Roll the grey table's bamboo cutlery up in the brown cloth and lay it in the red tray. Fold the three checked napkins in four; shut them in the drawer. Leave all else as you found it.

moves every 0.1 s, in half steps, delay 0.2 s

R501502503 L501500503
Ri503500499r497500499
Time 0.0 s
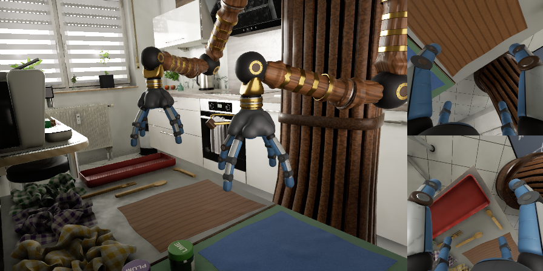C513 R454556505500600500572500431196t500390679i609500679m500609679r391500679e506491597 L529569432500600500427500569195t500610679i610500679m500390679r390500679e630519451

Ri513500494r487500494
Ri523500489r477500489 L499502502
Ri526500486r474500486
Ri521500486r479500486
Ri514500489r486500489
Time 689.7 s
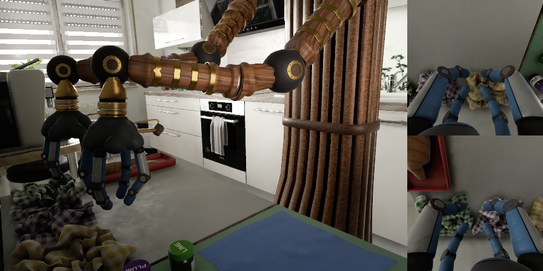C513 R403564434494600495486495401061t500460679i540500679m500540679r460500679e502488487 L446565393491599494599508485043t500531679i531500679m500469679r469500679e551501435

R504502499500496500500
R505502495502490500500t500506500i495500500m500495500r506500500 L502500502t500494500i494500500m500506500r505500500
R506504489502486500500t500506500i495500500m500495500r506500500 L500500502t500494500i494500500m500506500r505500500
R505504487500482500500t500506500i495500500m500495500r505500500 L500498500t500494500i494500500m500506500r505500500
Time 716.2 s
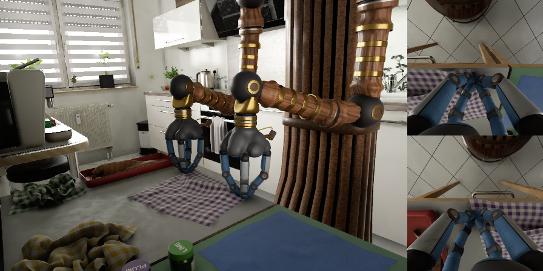C513 R480581483499600500486500401004t500488679i512500679m499511679r488500679e546535563 L523581428495600497599504486004t500512679i512500679m500489679r488500679e622535466

R517506518 L523508517r501500499
R516504514t500502499i497500499m501497499r504500498 L519508514
R512506511i497500499r504500498 L514506511r501500499
R507506508t500501499i498500499m500497499 L510506508
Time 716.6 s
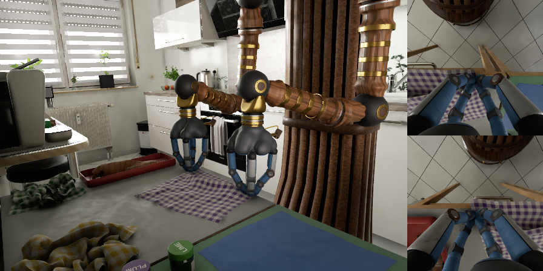C513 R484581486499600500486500401004t500488679i512500679m500512679r488500680e545535570 L528581431495600497599504486004t500512679i511500679m500488679r487500679e627535468

Rm500498499r503500498
Rr503500499
Lr502500500
Ri498500499 Li502500500
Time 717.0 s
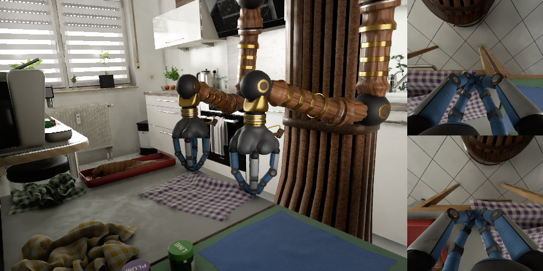C513 R485581487500600500486500401004t500488679i512500679m500511679r488500679e545534572 L529581432495600497599504485004t500513680i512500680m500488679r487500679e629535469

Rm500497499r503500498
hold
Rm500498499 Lr502500499
Lm500503499
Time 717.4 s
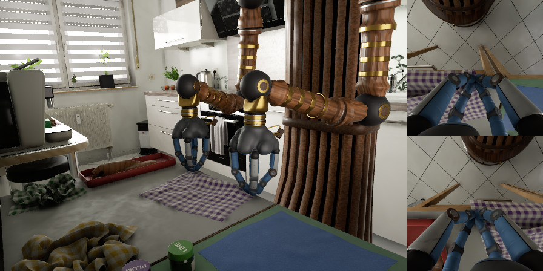C513 R485581487500600500486500401004t500488679i512500678m500511679r488500679e545534572 L529581432496600497599504485004t500513680i512500679m501489679r488500679e629535469

Rm500498499
Rt500502499i497500498m500497498r504501498 Li501500501
Rr505501498 Lm499502499
R501504504t500503499i496500498m500496498 L501504504
R501500504500500502500m500495498r506500497 L501500504r502500498
R501494504 L502496502498500502500i500499500
R501486504497500503500m500496498r505500498 L502488502i499500500r502500499
R501482504495502505500t500501499i497500499m500498498r503500498 L501482504497500503500t500503499i502500499m500497499r497500499
R503482505494502507500t500492500i507500500m500507500r494500499 L501480504495500505500t500509500i508500499m500491500r492500500
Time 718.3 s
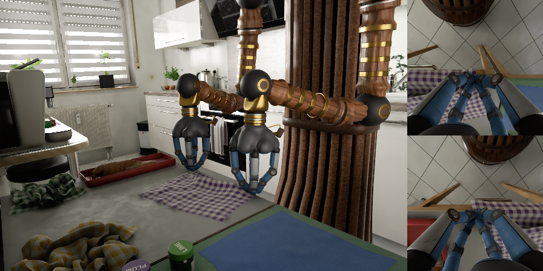C513 R485580487499600499486499401003t500488679i512500679m500511679r488500679e545534573 L530580432495600496599504485004t500513680i513500680m500489679r487500679e629535469

R503482505494500507500t500484501i520500501m500521501r479500501 L503482505495500505500t500512499i513500499m500485500r487500500
R503484505494500509500t500478501i528500501m500524501r473500501 L501486506494500507500t500516500i517500500m500482501r483500501
R503490505491500512500t500480499i522500500m500522500r478500500 L501488506492500510500t500517500i518500501m500481501r481500501
R505492505489500514500t500487499i512500500 L503490507491500512500t500515500i515500500m500484500r484500500
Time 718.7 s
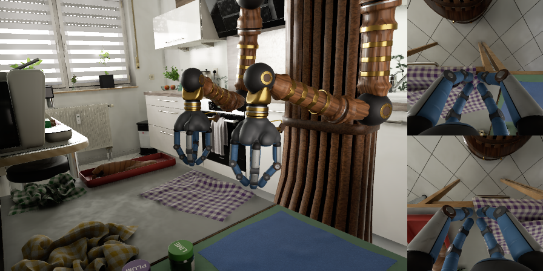C513 R485575488493600495485494401027t500476680i523500679m500523679r477500679e544534577 L530575432491599493599508485025t500523679i522500678m500478678r478500678e631535470

R507490508489500514500 L502490509491500512500i510500500m500490500r490500500
R509490508491500512500t500498500 L504492509489500512500i505500500
R509492508491500512500 L504492509489500512500t500501500
R509494506489500512500 L504494509491500512500
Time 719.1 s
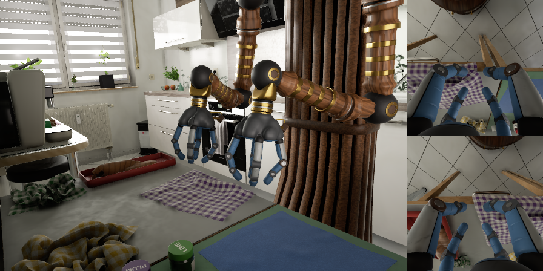C513 R486572488482598488486485402060t500460679i540500679m500539679r460500679e543531589 L530572434481597485597517484060t500540679i539500678m500461679r461500679e639534474

R511496506489500512500 L504494511491500512500
R512496509489500514500 L503494513491500512500
R512496509489500512500e491488533 L503496513492500510500
R512498509492500510500e491490525 L503498513492500510500
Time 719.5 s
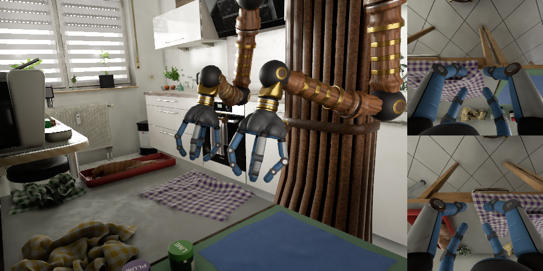C513 R488571489473595481488477403060t500460679i540500679m500540679r460500679e543529597 L530571435473594480596523483060t500540679i539500678m500460679r460500679e645533476

R511502506492498509500e497494516 L504500511492500509500
R509502506494498507500 L505502507494500507500
R507502506497500505500 L501502506
hold
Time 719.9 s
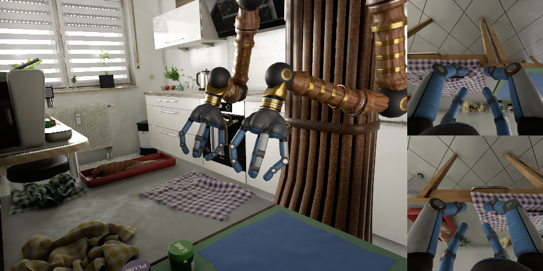C513 R490570490466591475490471405060t500460679i540500679m500540679r460500679e542525607 L530570437467591475594529482060t500540679i539500678m500460679r460500679e653531479

hold
R503502503498500502500t500499500i502500500m500502500r498500500 L505502505497500503500t500501500i502500500m500498500r498500500
R509502506495500505500t500493500i507500500m500507500r493500500 L506502509494500507500t500507500i508500500m500493500r493500500
R514504509492500509500t500488500i512500500m500513500r488500500 L509502516494500509500t500512500i513500500m500488500r488500500
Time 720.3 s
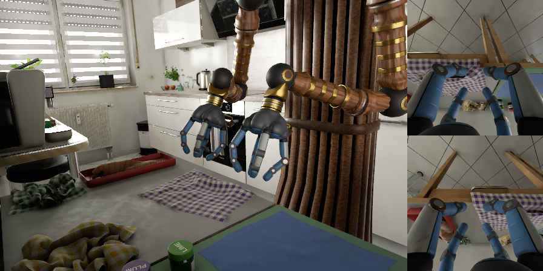C513 R491570490464590474491469405060t500460679i540500679m500540679r460500679e542525609 L530570437465590474593531482061t500540679i540500679m500460679r460500679e654531479

R518506510492500510500t500484500i516500500m500516500r484500500 L510504519492502510500t500516500i516500500m500484500r484500500
R521508508491500512500t500485500i516500500m500516500r484500500 L512508521489502512500t500515500i516500500m500484500r484500500
R520510510489500514500 L512510521489500514500
R518514510489498514500 L512512519488500516500
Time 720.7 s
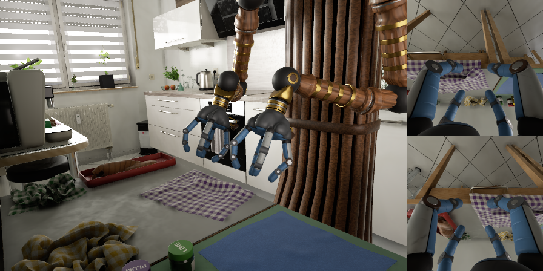C513 R494571491457585469493463407094t500443679i556500679m500556679r444500679e542521617 L532571440458585469590537479094t500558679i556500679m500444679r444500679e664527482

R517516508489498514500 L511514517488500516500
R515516507488500516500 L507516514488500516500
R510518508489500514500 L506518511488500516500
R507520506489500512500e501496506 L505518507489500514500
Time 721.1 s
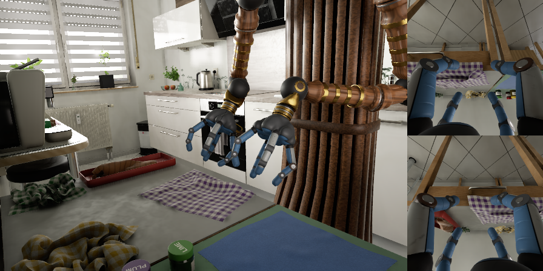C513 R497573492449578463498456410104t500438679i562500679m500562679r438500679e543517623 L534573443450578462586544476104t500562679i562500679m500438679r438500679e672523485

R503522505489500512500 L503522507491500512500
R502530502492498509500 L501528506494500509500
R502536502494498507500 L501536504494502507500
R500538502495500505500 L500538502494502507500
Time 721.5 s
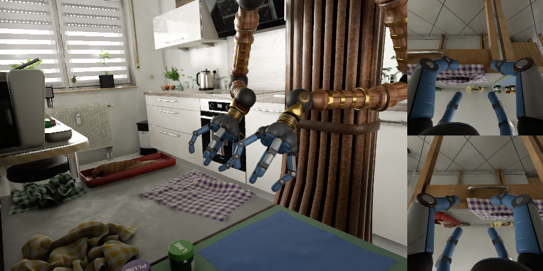C513 R498577492442569457502449414104t500438679i562500679m500562679r438500679e545514627 L534577444442570457582551472104t500562679i562500679m500438679r438500679e679520487

R498536502495500505500 L498536500496500507500
R496526499497500505500 L496526499497500505500
R493516496497500503500 L493516496497500503500
R484510490 L484510490
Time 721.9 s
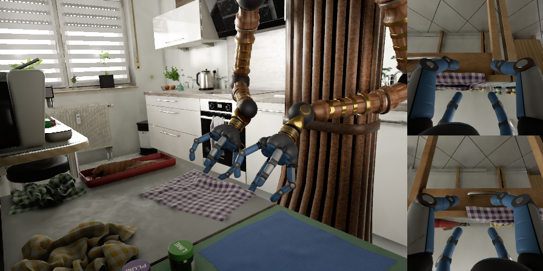C513 R498584492439565454505446416104t500438679i562500679m500562679r438500679e547515627 L534584443439565455579554470104t500562679i562500679m500438679r438500679e679519489

R475506484e484520470 L477504483
R473502482e482520470 L475502482
R475502484e488518469 L475502484
R478502487e492516472 L478502487
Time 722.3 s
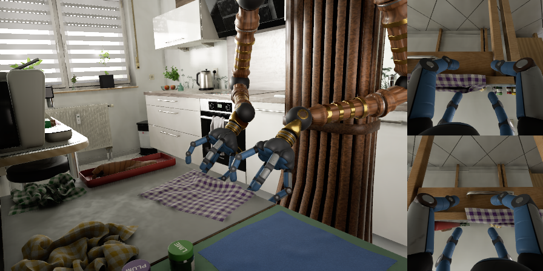C513 R493586488439564454506445416104t500438679i562500679m500562679r438500679e547517624 L530586440438564455578555470104t500562679i562500679m500438679r438500679e676521488

R484502490 L482500488
R487500493 L487500493
R491500496 L491500496
hold
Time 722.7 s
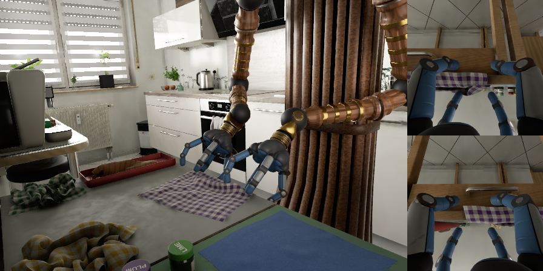C513 R489586485439564454506445416104t500438679i562500679m500562679r438500679e545519621 L525586437438564455578554470104t500562679i562500679m500438679r438500679e671524486

L500502502
R502502502
hold
Rt500503500i497500500m500497500r503500500 Lt500497500i498500500m500503500r503500500
R502500502i495500499m500495499r505500499 L502500502i496500500m500504500r504500500
R503498503t500502500i498500500m500498500r502500500 L503498505t500494499i491500499m500509499r510500498
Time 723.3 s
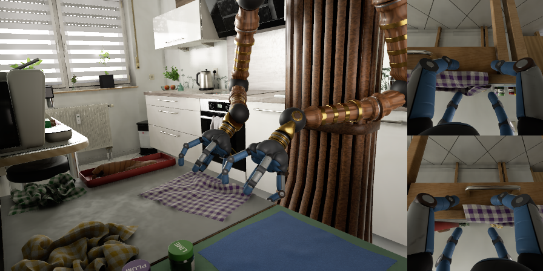C513 R488586484439564454506445416104t500438679i562500679m500562679r438500679e545519620 L524586436438564455578554470104t500562679i562500679m500438679r438500679e670524485

R503496505t500501500i499500500m500499500r501500500 L503496505t500497500i496500500m500504500r504500500
R503496505t500505499i494500499m500494499r506500499 L503496505t500497500i497500500m500503500r504500500
R503498505t500502500i498500500m500498500r502500500 L503498505t500493499i492500499m500508499r508500499
R503498505t500504500i495500500m500496500r504500500 L503498505t500496500i496500500m500504500r504500500
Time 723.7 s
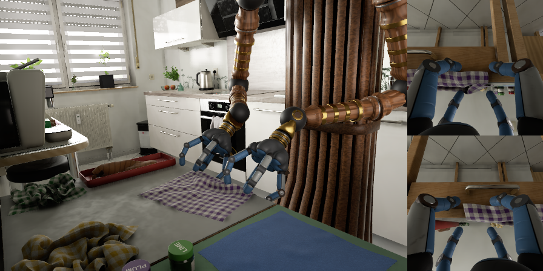C513 R488585485439564454506445416098t500441679i559500679m500559679r441500678e545519620 L524585436438564455578554470092t500557679i556500678m500445678r445500678e671524485

R503498505t500504501i496500501m500497501r503500501 L503496505t500499500i499500500m500501500r501500500
R503498505 L501496504t500497499i495500499m500505499r505500499
R503498505t500505500i495500500m500496500r504500500 L501498504t500499501i499500501m500501501r501500501
R503498505t500506500i495500500m500495500r505500500 L503498505t500497501i497500501m500503501r503500501
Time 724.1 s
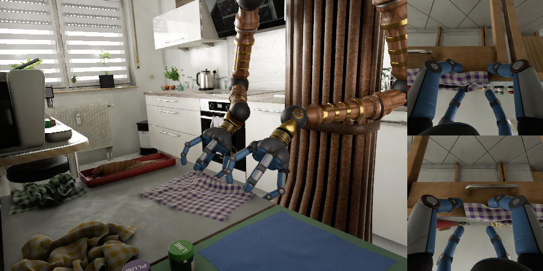C513 R489584485439564454506445416088t500447679i553500679m500554679r446500679e545519621 L525584437438564455578554470084t500553678i552500678m500449678r449500678e671524485

R503498503i495500500m500495500r505500500 L503496505t500497501i497500501m500503501r502500501
R503496503t500505500i495500500m500495500r505500500 L503496505t500495500i496500500m500505500r505500500
Rt500504500i495500500m500495500r505500500 L503498505t500495500i495500500m500505500
R503498505t500505500i495500500m500495500r505500500 L503498505t500498499i497500499m500503499r503500499
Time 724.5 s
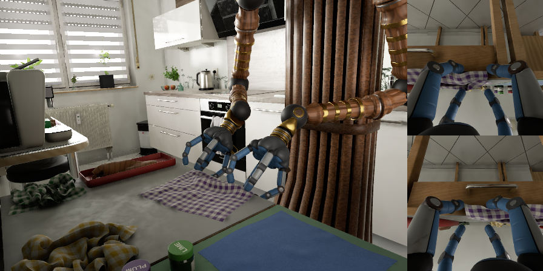C513 R490583486439564454506445416076t500453679i548500679m500549679r451500679e545518621 L525583437438564455578554470076t500549679i548500679m500453679r453500679e672524486

Ri496500500m500495500r505500500 L503498505t500494498i491500497m500509497r509500497
R503500505t500503499i495500499m500496499r504500499 L503498505t500495500i496500500m500504500r504500500
R503500507t500508497i488500496m500489496r510500496 L503500505t500497501
R503498507t500512495i483500493m500484494r516500494 L503500507t500498501i499500502m500501502r501500502
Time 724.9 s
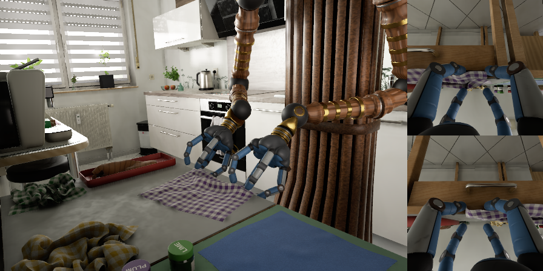C513 R490583486439564454506445416065t500458679i542500679m500543679r457500679e545518622 L526583438438564455578554470063t500543678i541500677m500460677r460500677e673523486

R503500505t500511496i485500494m500485495r515500495 L505498507t500496501i497500501m500504501r503500501
R503500505t500507498i490500497m500490497r510500497 Lt500495500i496500500m500505500r505500500
R505500505t500504500m500494499r506500499 L503500503t500495500i495500500m500505500r506500500
R505500505t500504500i496500500r504500500 L503500505t500494500i495500500m500506500r505500500
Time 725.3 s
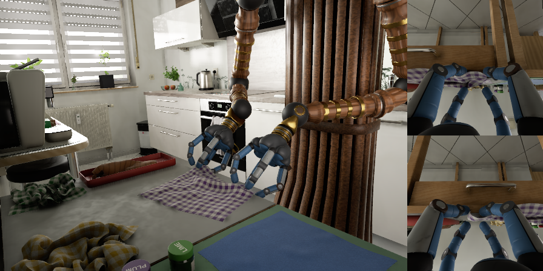C513 R491582486439564454506445416037t500470674i525500673m500527673r473500673e546518622 L527582438438564455578554470056t500538679i539500679m500462679r462500679e673523486

R503498505t500504500i496500500m500496500r504500500 L503498505t500495500i495500500r505500500
R503498505t500504499i496500499m500496499r504500499 L503498505t500495500i495500500m500506500r506500500
R503500505t500504499i496500499m500496499r504500499 L505500505t500496500i495500500
R503500505t500503500i496500499m500496499r504500499 L505500505t500495500i495500500m500506500r506500500
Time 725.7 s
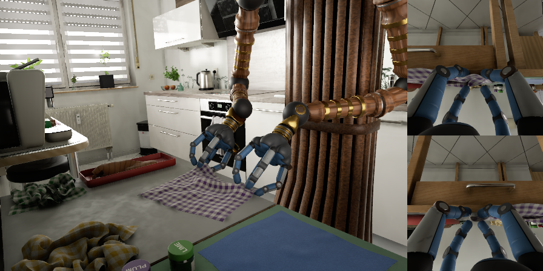C513 R491581487439564454506445416027t500475674i520500672m500522673r478500673e546517623 L527581439438564455578554470043t500531679i533500679m500468679r468500679e674522486

R503500505t500503500 Li494500500
R503500505i497500500m500497500r503500500 L503500505t500496498i494500497m500506497r506500497
R503500505t500503500i497500500m500497500r503500500 L503500505t500491496i487500494m500513494r513500494
R503500505i497500500 L503500505t500488494i483500491m500518491r518500491
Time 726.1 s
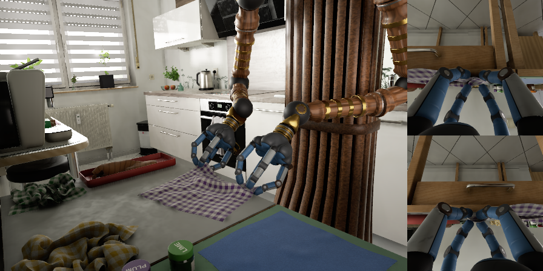C513 R492581488439564454506445416019t500479674i516500671m500518672r482500672e546517624 L528581439438564455578554470032t500526679i527500679m500474679r474500679e675522487

R503500505t500503499i497500499m500497499r503500499 L503500505r514500493
R505502505t500503499i497500499m500497499r503500499 L505500505i493500497
Lr504500498
R503502505t500502500i498500500m500498500 L503500505
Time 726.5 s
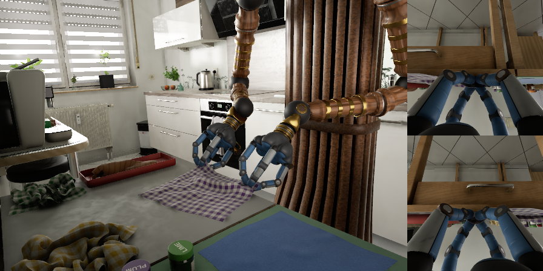C513 R493581488439564454506445416013t500483673i513500671m500515671r485500671e546517624 L529581440438564455578554470007t500515674i514501672m499488672r488500672e675522487

R503502505i497501500m501498500r502500500 L503502505t500497499i496499498r505500498
R503502505t500501500i497501499m501497499 L503502505m501505498
R503502505t500502500i497501499r503500500 L503502505i495499498
R505502503i496501498m501496499 L505502505
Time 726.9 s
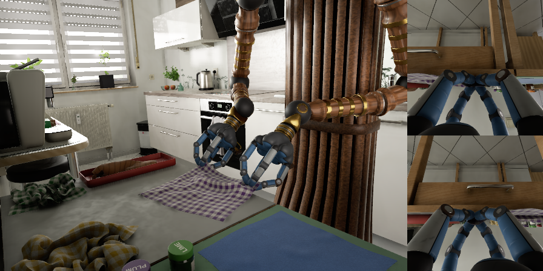C513 R493581489439564454506445416010t500485673i512499672m499514672r487500671e547516625 L529581440438564455578554470007t500515674i514501673m499488673r488500673e676521487

R505502503 Lt500497499m501506497r506500497
R503502505t500503499i495501498m501495498r504500498 L503502505i494499497
Lt500496499
Rt500503499
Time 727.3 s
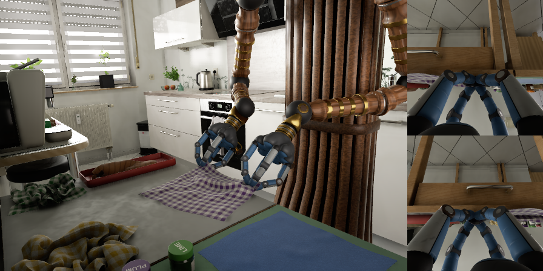C513 R494581489439564454506445416008t500485674i512499672m499513672r488500672e547516625 L530581440438564455578554470006t500515674i513501673m499489673r488500673e677521488

Rt500503499i495501498m501495498r504500498 Lt500496498m501507497r507500497
Lt500496498i493499497
Rt500503499i495501497r505499498 Lm501507496
Ri494501497m501494497 Lt500495498m501507496r508500496
Rt500504499 L499500504m501508496
R500494502t500504498r506499497e489508485 L500492502i492498496
R498484500502500500500i494502497m501494497 L498482500500500498500t500494497
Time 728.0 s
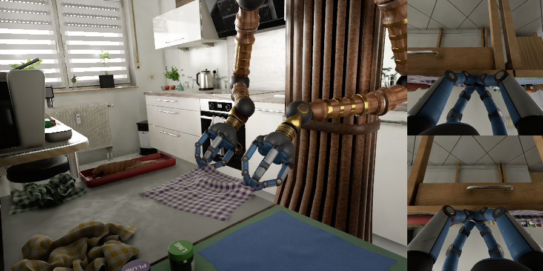C513 R494581489439564454506445416007t500486674i511498673m499513673r488501673e547516625 L530581441438564455578554470006t500514675i513502674m499489674r488500674e677521488

R495472497502500498500t500504498i493502497m501493497 L494472499501498496500m501509495r509500495
R491462496503502497500 L491462496501498496500
R487454493503502497500r506499497 L487454493503500497500i491498495
R486450491503500497500t500505498i493502496r507499497 L484450490503500497500
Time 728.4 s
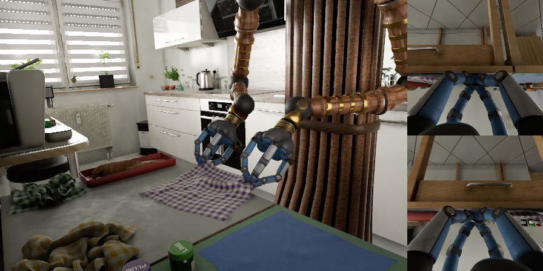C513 R494577488439565455505446416006t500487675i510498673m498512673r488501673e545516625 L530577440439565455579554470005t500514676i513502674m499489674r488499674e676521487

R482448488503500497500m502493496e484518468 L480448488503500497500
R478450487503500497500m502492496e483520464 L479448485503500495500
R476450487503500497500t500505497i492502496r508499496e489524457 L477450485
R477450485 L476450487501498496500
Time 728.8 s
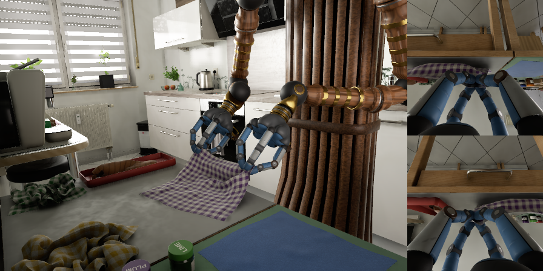C513 R490566486441568456503448415005t500487675i510498674m498512674r488501674e544518622 L526566437441568456581552472005t500514676i513502674m499489674r488499674e672524485

R477450485502500498500t500506497 L477450485503498497500
R475450484503500497500 L475450484503500497500
R475452484m502491495 L475450484503500497500
R477450485502502498500i491502495 L476450487501500496500
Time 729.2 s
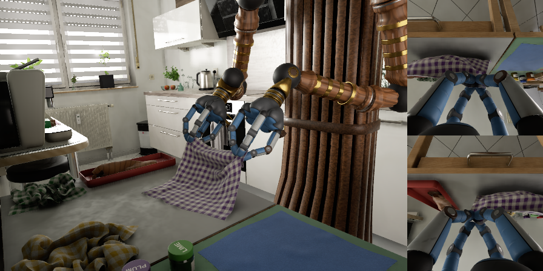C513 R484553482443571458502450413005t500488675i510498674m498512674r489501674e542523613 L520553433443571457582550473005t500514676i513502674m499489674r488499674e659529480

R478450487503502497500r508499495e497530426 L478448487501500496500
R480448488e498528422 L478448487503500497500
R478450487502500498500e503530417 L478450487503500497500
R479450485502500498500e505530407 L478450487
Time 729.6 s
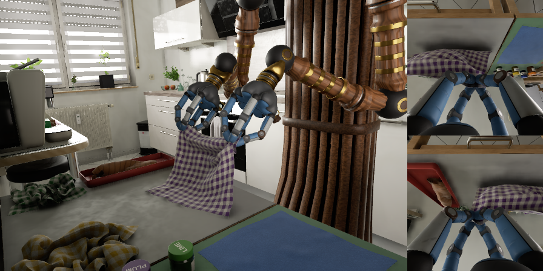C513 R479542478445573460500452412005t500488675i510498674m498512674r488501674e542528602 L515541429445573459584548474005t500514676i513502674m499489674r488499674e646533476

R481448486502500498500 L479448485501500496500
R480450488502502498500 L480448488503500497500
R482454490500502498500 L482452490
R485460493500500498500 L484460490500500498500
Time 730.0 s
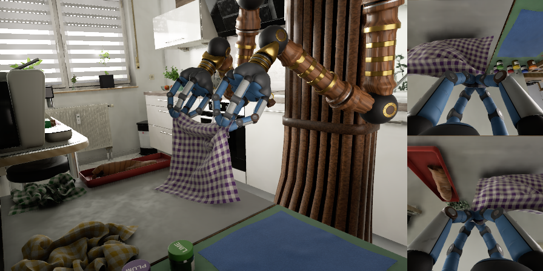C513 R475531475447575461500453412005t500488675i510498674m498512674r488501674e543532589 L511531426447575460585547474005t500514676i513502674m499489674r488499674e635535472

R489472496502500498500 L489470496501500496500
R492482498 L492480498
R496492499 L496490501
R500498502
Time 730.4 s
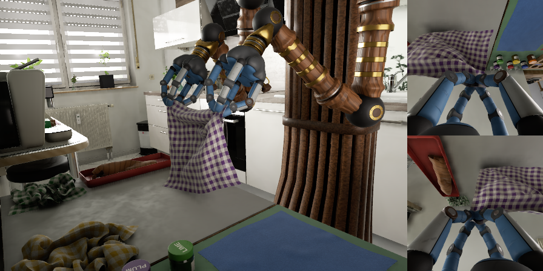C513 R471522472448576462499455411005t500488675i510498674m498512674r488501674e545534574 L507522424448576461586545475005t500514676i513502674m499489674r488499674e623535468

hold
hold
hold
L500502502
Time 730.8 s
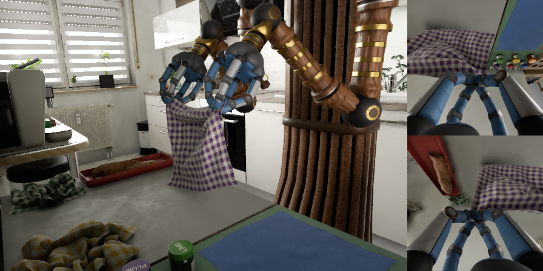C513 R471521472448576462499455411005t500488675i510498674m498512674r488501674e545535571 L507521423449577461586545475005t500514676i513502674m499489674r488499674e621535467

hold
hold
R501494504e501492478 L501492504e493490494
R501478504e501476478 L501476504e493474494
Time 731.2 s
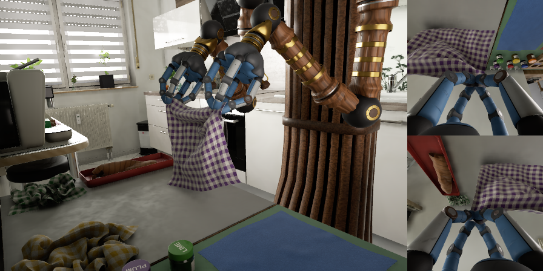C513 R471521471448576462499455411005t500488675i510498674m498512674r488501674e545535571 L507521423449577461586545475005t500514676i513502674m499489674r488499674e621535467

R501462504e504464472 L501460504e491462496
R501454504e505462466 L502452502e485458495
R499452504e504462462 L500452502e483460492
R500458502e505462468 L499458504e488460491
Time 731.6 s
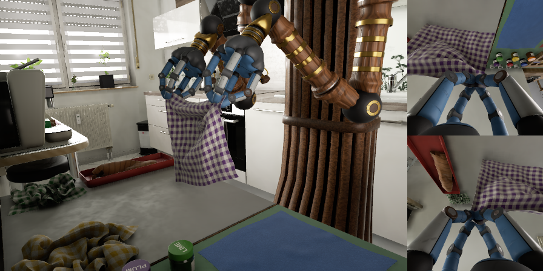C513 R471516472448576462499455411005t500488675i510498674m498512674r488501674e545530571 L507516423449576461586545475005t500514676i513502674m499489674r488499674e621530467

R502470502e503462484 L499470504e499460496
Re500472492 L501486504e504472501
L501498504
hold
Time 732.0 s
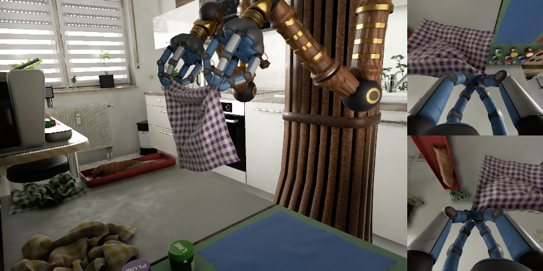C513 R471506471448576462499455411005t500488675i510498674m498512674r488501674e545521570 L507506423449577461586545475005t500514676i513502674m499489674r488499674e620521466

hold
hold
R501500504
hold
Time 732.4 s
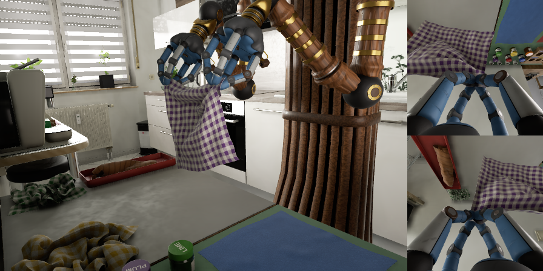C513 R471506472448576462499455411005t500488675i510498674m498512674r488501674e545520572 L507506423449577461586545475005t500514676i513502674m499489674r488499674e621520467

hold
hold
hold
hold
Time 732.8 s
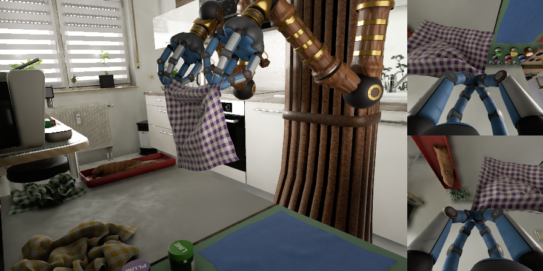C513 R471506472448576462499455411005t500488675i510498674m498512674r488501674e545520572 L507506423449576461586545475005t500514676i513502674m499489674r488499674e621520467

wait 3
R503502505500500498500 L503508505
R505502505 L505516507
R509502508500500498500 L506524509
R512502511501500496500 L509530514500500502500
R514504513503500495500 L513536517
